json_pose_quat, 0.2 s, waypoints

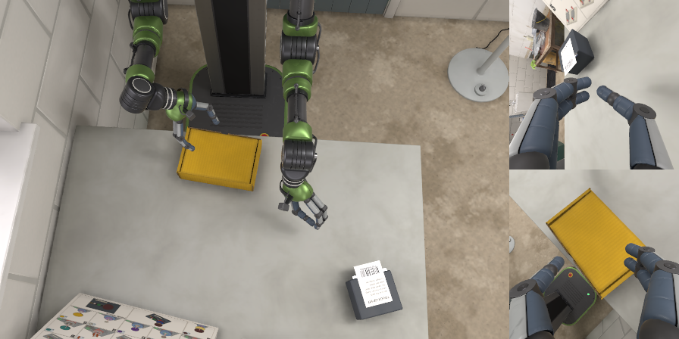R 449 -44 147, 36 47 -81, 75 -66 -5, 89, tips 0 -54 146, 12 53 147, -12 52 147. L 694 289 131, 63 50 -59, -15 -67 -73, 9, tips 0 13 142, 12 -12 145, -12 -14 144. Base. Camera 967 145 1435, -31 -2 -95, -5 100 -1
{"right": {"position": [0.449, -0.044, 0.147], "rotation": [0.151, -0.870, -0.383, -0.272], "gripper": 0.089, "thumb": [0.000, -0.054, 0.146], "index": [0.012, 0.053, 0.147], "middle": [-0.012, 0.052, 0.147]}, "left": {"position": [0.694, 0.289, 0.131], "rotation": [0.355, -0.868, 0.203, -0.281], "gripper": 0.009, "thumb": [0.000, 0.013, 0.142], "index": [0.012, -0.012, 0.145], "middle": [-0.012, -0.014, 0.144]}, "base": [0.000, 0.000, 0.000]}

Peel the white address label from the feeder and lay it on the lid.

{"right": {"thumb": [0.000, -0.053, 0.146]}, "left": {"position": [0.725, 0.351, 0.127], "rotation": [0.486, -0.774, 0.289, -0.285], "gripper": 0.021, "thumb": [0.000, 0.020, 0.145], "index": [0.012, -0.019, 0.146], "middle": [-0.012, -0.019, 0.147]}}
